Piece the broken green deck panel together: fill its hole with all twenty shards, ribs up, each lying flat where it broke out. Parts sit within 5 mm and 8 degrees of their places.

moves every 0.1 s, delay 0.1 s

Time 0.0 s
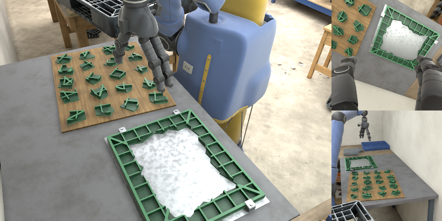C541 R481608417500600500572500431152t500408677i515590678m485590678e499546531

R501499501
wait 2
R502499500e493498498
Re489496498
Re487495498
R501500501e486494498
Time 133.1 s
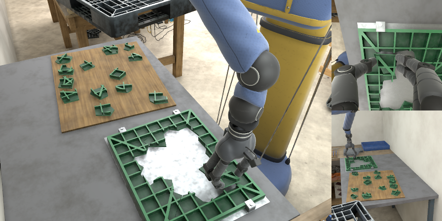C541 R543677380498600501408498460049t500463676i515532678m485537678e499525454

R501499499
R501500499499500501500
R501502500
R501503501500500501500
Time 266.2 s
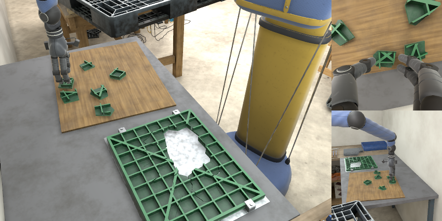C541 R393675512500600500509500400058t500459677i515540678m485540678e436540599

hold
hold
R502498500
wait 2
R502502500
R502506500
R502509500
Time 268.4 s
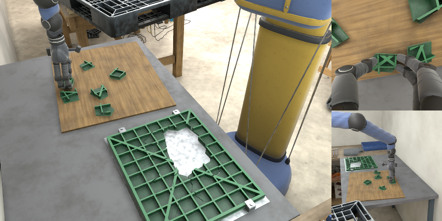C541 R393682512500600500508500400048t500464677i515535679m485535678e436543597

R501499500t500504498i500495498m500497499
Rt500508498i500492498m500495499
Rt500511497i500491498m500493498
R502496500t500511498
R502494500
R501491500
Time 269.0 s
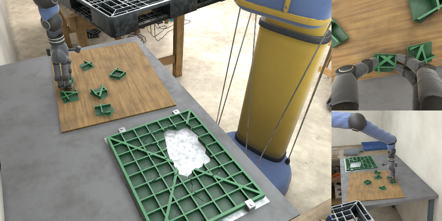C541 R393682512500600500508500400046t500465676i515534678m485534678e436543597

R501488500m500493499
R502486500
R502485500e499495498
R502486500e498494496
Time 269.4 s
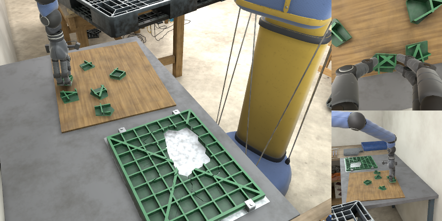C541 R393677512500600500508500400046t500465676i515534678m485534678e436541599

R501488500
R501493500
hold
R502498500
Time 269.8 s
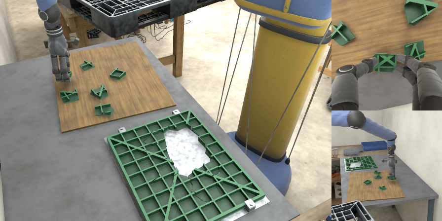C541 R393673512500600500508500400046t500465676i515534678m485534678e436539599

hold
R502497500500499500500
R504492498500498500500
R508487494500496500500
R516487487500492500500
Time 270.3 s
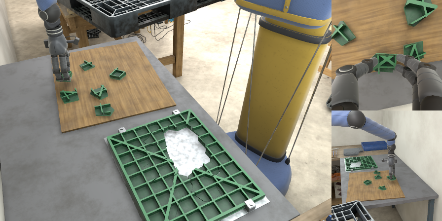C541 R393672512500600500509500400046t500465676i515534678m485534678e436538600

R524490479500488500500
R530493472501483501500
R536496467501478500500e496498474
R539498466500475500500e496496473
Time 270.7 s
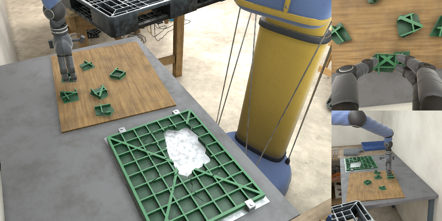C541 R402668503500600500528500404046t500465676i515534678m485534678e435537595

R539498465500472500500e497496471
R539498465500470500500
R540498464499468500500
R540498465499466499500
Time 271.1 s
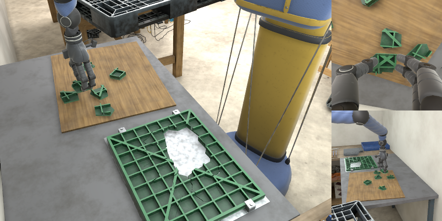C541 R419668487499600501565501424046t500465676i515534678m485534678e434535583

R540499465500465499500e499495462
R539499464500464500500
R540497463500462500500
R540498465500462500500
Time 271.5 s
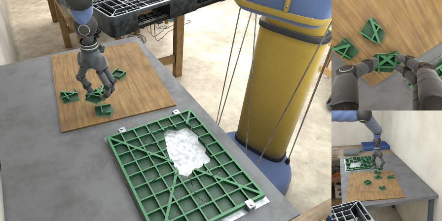C541 R436668471500600500595500469046t500465676i515534678m485534678e433532567

R539498465499462500500e505494459
R539498465499461500500
R540498465499461500500
R540499465500462499500
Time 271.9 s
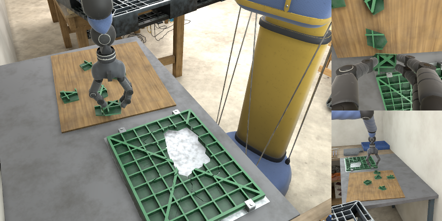C541 R453668455500600500596500529046t500465676i515534678m485534678e435530547

R540498464500462499500e513495453
R539498465500463500500e515494453
R539498465499464500500e517494454
R539498465499465500500
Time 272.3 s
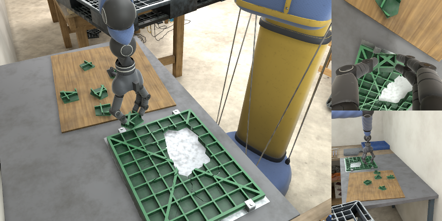C541 R470668439501600500563499578046t500465676i515534678m485534678e441527527

R540499465500465500500
R539497464500468500500
R539498464499470500500
R538499465499472500500e526497457
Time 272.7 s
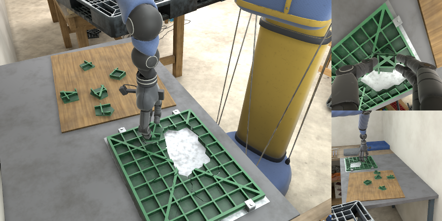C541 R487668422501600501515499599046t500465676i515534678m485534678e451524506

R537499468500475500500e527497459
R533501471500480500500e524500466
R528504476499484500500e522506471
R522506480499488500500e518506477
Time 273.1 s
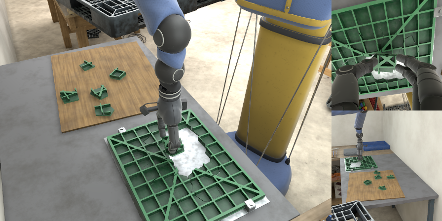C541 R503669408501600501477499597046t500465676i515534678m485534678e462523488

R517511486499491499500
R511512492500494499500
R505510497500497500500
R502507499
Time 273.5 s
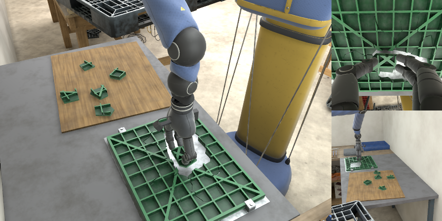C541 R510674401501600501462499593046t500465676i515534678m485534678e469525480

R501504501
R501502501
hold
hold
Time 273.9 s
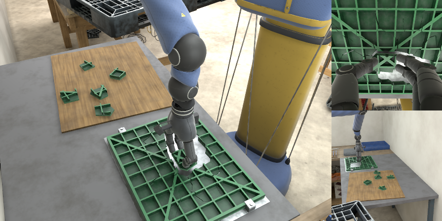C541 R510676401501600501461499592046t500465676i515534678m485534678e469527479

hold
R501499500
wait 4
R502500499499499502500
R502501499
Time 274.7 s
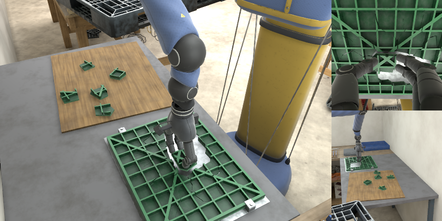C541 R510677401501600501461500592046t500465676i515534678m485534678e469528479

R502502499
R501502499500500501500
R501504500
R502505500
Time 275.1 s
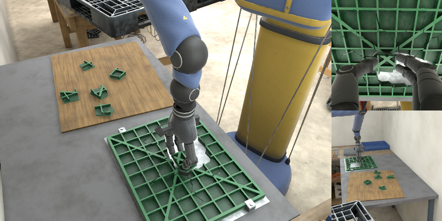C541 R510678400499600500460499592046t500465676i515534678m485534678e470528478

R502506500
R502506501
R502505501
R501504500
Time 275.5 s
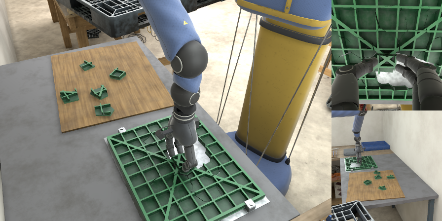C541 R510681400499600500460499592046t500465676i515534678m485534678e470530477

R501503499
R501501499
hold
R500499500
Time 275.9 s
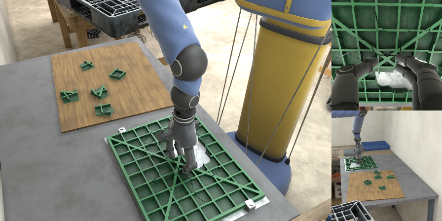C541 R510683400499600500460499592046t500465676i515534678m485534678e471532477

hold
R501499500
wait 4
R501500500
hold
Ri500493499m500492498
hold
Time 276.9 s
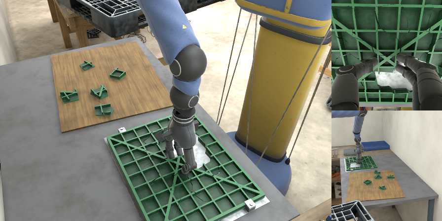C541 R510683400499600500460500592046t500465676i515534678m485534678e470532477

hold
R501500500t500505499i500496499m500496499
R500500500t500499500i500499500m500500501
R500499500t500498500i500501500m500502500
R500498500t500497500i500503500m500503500
R501495500t500497500i500504500m500504500
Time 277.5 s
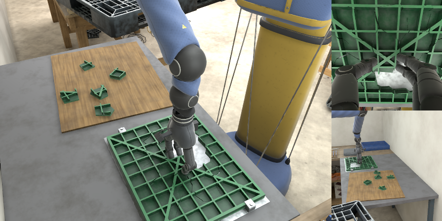C541 R509683400499600500460500592049t500463677i515535678m485535678e470532477

R501491500t500497500i500505500m500504500
R501488500t500497500i500503500
R502487500
R502488500
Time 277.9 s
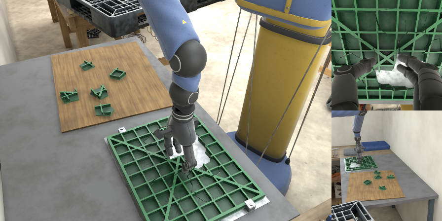C541 R509679400499600500460499592056t500460677i515539678m485539678e470530478

R501490500
R501494500
R501496500
hold
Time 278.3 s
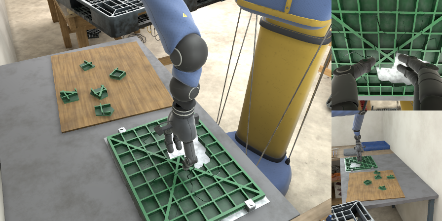C541 R509676400499600500460499592057t500459677i515539678m485539678e469527478

hold
hold
R499492502500503500500t500502500i500498500m500498500
R495485505500505500500t500505499i500496499m500496499
R486484512500509500500t500502500i500498500m500498500
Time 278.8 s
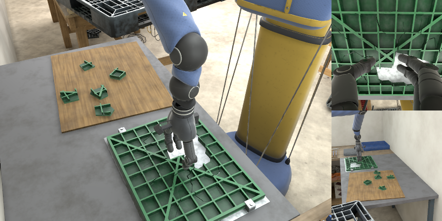C541 R509675400499600500462499593057t500460677i515539678m485539678e469526479

R477486520500513500500e483493521
R469491526500518500500i500501500
R462495530500523500500t500499500
R460498534500526499500
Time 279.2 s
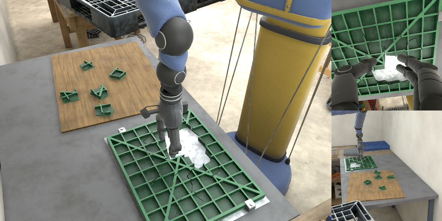C541 R499669408499600500481500598053t500462676i515537678m485537678e461522489

R458498534500529500500
R459499534501531500500e477508541
R460499533501533500500e479507541
R459498533500535500500e480507543
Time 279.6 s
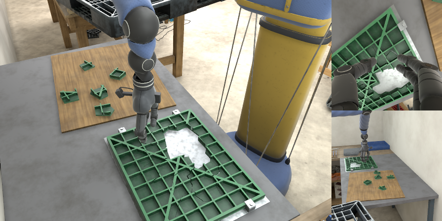C541 R480669423500600500526500597054t500461676i515537678m485537678e448525509

R458498534500537500500
R459499534500537500500
R458500534501537501500
R458499533501538501500e488509540
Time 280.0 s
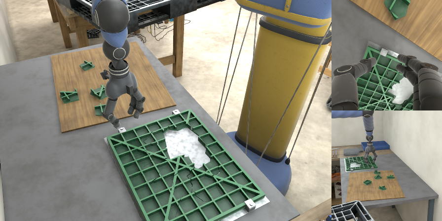C541 R461669439500600500573500568054t500461676i515537678m485537678e440529530

R459499533500538500500
R459498534500538500500e491508541
R460497534500537500500e493506538
R459498534500536501500e494507536
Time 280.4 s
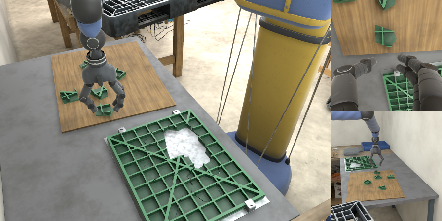C541 R442669454500600500599499516054t500461676i515537678m485537678e435532549

R458499533500535501500e496507533
R459499533500533500500
R460498533500531500500
R460498533501528500500
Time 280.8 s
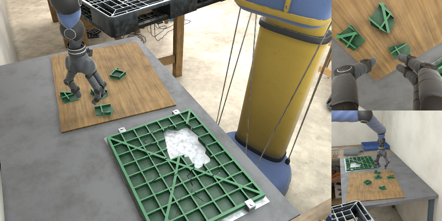C541 R423669469500600500592499462054t500461676i515537678m485537678e433534566

R460498532501526501500
R465499528500521501500e500502517
R470501525500517501500
R476502520500513501500
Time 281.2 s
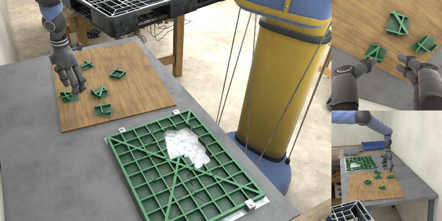C541 R405669484501600500570500429054t500461676i515537678m485537678e433536577

R482504516500510501500
R488507511500506500500
R495509505500503500500
R499506501
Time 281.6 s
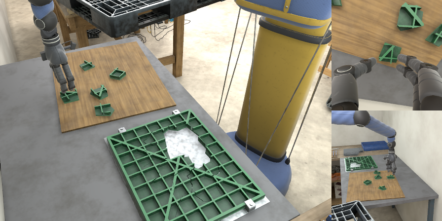C541 R396672491501600500558499419054t500461676i515537678m485537678e434538581

R501503500
R502501500
R502500501
R502499500
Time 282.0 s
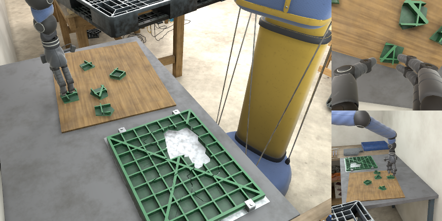C541 R395675491500600500557500418054t500461676i515537678m485537678e434540581

R502499500
hold
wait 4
R501497500
hold
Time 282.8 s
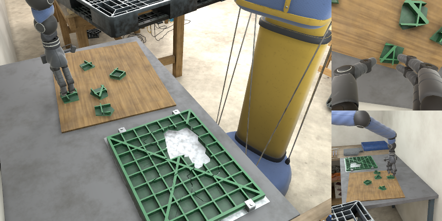C541 R395675491500600500557500418054t500461676i515537678m485537678e434540581

hold
hold
R501502500
R500507500500501500500
R500509499
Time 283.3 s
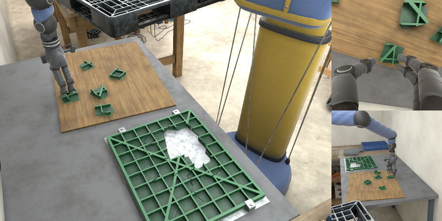C541 R395675491500600500557500418054t500461676i515537678m485537678e434540581

R501509499
R501508500
R502506501
R502503501
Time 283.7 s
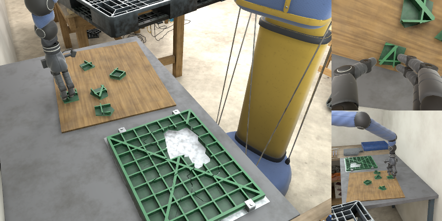C541 R395680491501600500556500417054t500461676i515537678m485537678e434543579

R502501500
hold
R501499500
hold
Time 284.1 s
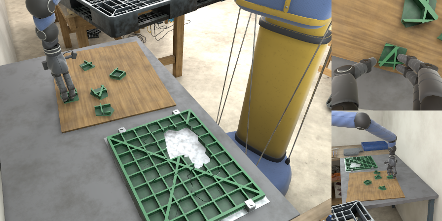C541 R395682491500600500556500417054t500461676i515537678m485537678e434544579

hold
Rt500504500i500496500m500496500
Rm500495500
Rt500504500i500495500m500495500
Rt500504500i500496500m500495500
Rt500504500i500496500m500495500
